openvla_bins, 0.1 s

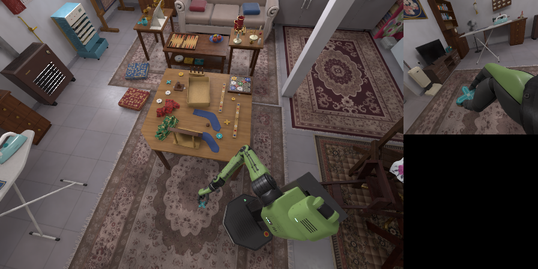R 3 517 1259, -11 97 20, -99 -13 11, 15, tips 16 25 124, 16 64 125, 7 45 63, -10 43 55. Base. Camera 1482, -3 -49 -87

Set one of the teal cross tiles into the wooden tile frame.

128 128 128 128 128 128 0 128 128 128 128 128 128 128 128 128 128 128 128 102 127 138
